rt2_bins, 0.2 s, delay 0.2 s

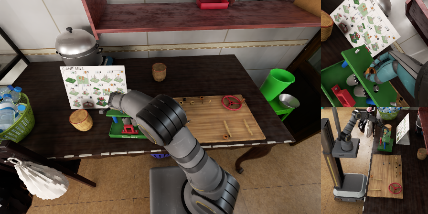R 491 333 933, 1 2 -100, 99 15 1, 19, tips 14 23 104, 19 53 105, 4 55 105. Base. Camera 14 155 1544, 61 -4 -79, -7 -100 0

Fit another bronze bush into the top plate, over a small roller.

0 128 129 128 129 128 128 241 128 128 128 128 128 128 128 128 128 128 128 128
